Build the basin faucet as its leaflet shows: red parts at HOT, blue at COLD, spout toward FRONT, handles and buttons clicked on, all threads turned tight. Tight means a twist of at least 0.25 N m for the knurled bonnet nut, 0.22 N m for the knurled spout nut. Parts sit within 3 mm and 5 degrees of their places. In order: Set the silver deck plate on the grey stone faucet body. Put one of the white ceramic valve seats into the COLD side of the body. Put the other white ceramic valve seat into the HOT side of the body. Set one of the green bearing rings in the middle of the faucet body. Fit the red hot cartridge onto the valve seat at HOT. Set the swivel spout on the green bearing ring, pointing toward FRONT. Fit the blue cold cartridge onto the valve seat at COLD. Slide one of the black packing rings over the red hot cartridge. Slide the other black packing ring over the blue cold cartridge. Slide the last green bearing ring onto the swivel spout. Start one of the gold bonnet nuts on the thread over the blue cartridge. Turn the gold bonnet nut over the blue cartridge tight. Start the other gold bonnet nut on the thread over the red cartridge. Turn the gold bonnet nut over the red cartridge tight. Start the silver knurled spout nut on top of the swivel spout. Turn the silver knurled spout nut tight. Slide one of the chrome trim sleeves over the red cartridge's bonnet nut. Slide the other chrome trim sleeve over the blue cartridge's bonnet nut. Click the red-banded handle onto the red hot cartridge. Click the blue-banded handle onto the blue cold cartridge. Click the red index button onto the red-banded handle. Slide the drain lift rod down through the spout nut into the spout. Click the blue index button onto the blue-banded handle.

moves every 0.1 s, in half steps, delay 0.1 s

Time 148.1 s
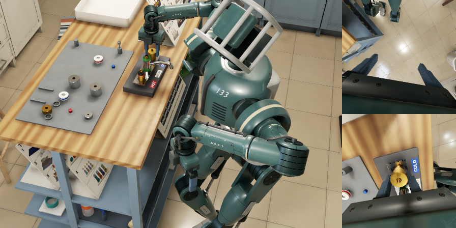C545 R479854695500600500591500458040e553794696 L506811487500600500540500408110e574748453

R500500503501610501500e501510499
R500500503501602501500
R500500503501564501500
R500498503501524501500
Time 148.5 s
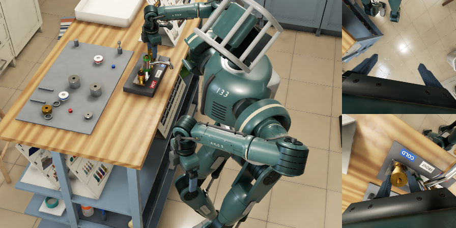C545 R479854695500600500538500407040e553796696 L506811487500600500540500408110e573748453

hold
hold
R500498503501490499512
R500498503501476499500e499500501
